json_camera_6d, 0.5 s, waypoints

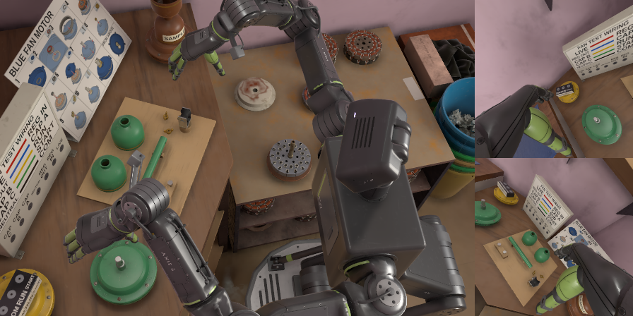R -97 -212 1396, -3 51 86, -100 7 -7, 96, tips 15 -12 123, 21 106 124, 4 106 125, -13 107 122, -28 104 102. L -268 167 1125, -2 51 86, 100 -7 7, 96, tips 15 12 123, 21 -106 124, 4 -106 125, -13 -107 122, -28 -104 102. Base. Camera 1433, 3 -51 -86
{"right": {"position": [-0.097, -0.212, 1.396], "rotation": [0.090, 0.860, -0.502, -0.996, 0.065, -0.067], "gripper": 0.096, "thumb": [0.015, -0.012, 0.123], "index": [0.021, 0.106, 0.124], "middle": [0.004, 0.106, 0.125], "ring": [-0.013, 0.107, 0.122], "little": [-0.028, 0.104, 0.102]}, "left": {"position": [-0.268, 0.167, 1.125], "rotation": [-0.092, -0.860, 0.502, 0.996, -0.067, 0.067], "gripper": 0.096, "thumb": [0.015, 0.012, 0.123], "index": [0.021, -0.106, 0.124], "middle": [0.004, -0.106, 0.125], "ring": [-0.013, -0.107, 0.122], "little": [-0.028, -0.104, 0.102]}, "base": [0.000, 0.000, 0.000]}

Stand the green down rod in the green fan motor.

{"right": {"position": [-0.097, -0.211, 1.396], "rotation": [0.090, 0.860, -0.502, -0.996, 0.065, -0.067], "gripper": 0.096, "thumb": [0.015, -0.012, 0.123], "index": [0.021, 0.106, 0.124], "middle": [0.004, 0.106, 0.125], "ring": [-0.013, 0.107, 0.122], "little": [-0.028, 0.104, 0.102]}, "left": {"position": [-0.268, 0.167, 1.125], "rotation": [-0.092, -0.860, 0.502, 0.996, -0.067, 0.067], "gripper": 0.096, "thumb": [0.015, 0.012, 0.123], "index": [0.021, -0.106, 0.124], "middle": [0.004, -0.106, 0.125], "ring": [-0.013, -0.107, 0.122], "little": [-0.028, -0.104, 0.102]}, "base": [0.002, 0.000, -0.033]}
